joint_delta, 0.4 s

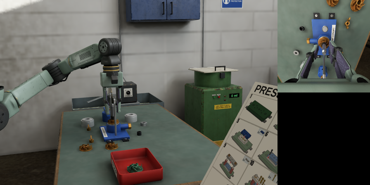R joints -51 110 71 97 67 105 35, 695 -16 106, 0 0 -100, -100 -4 0, 32. Torso joints 552. Base. Camera 582 -1113 370, 19 96 -18, 98 -20 -3

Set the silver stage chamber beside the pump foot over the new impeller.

R523558466368478577572541 B500500500
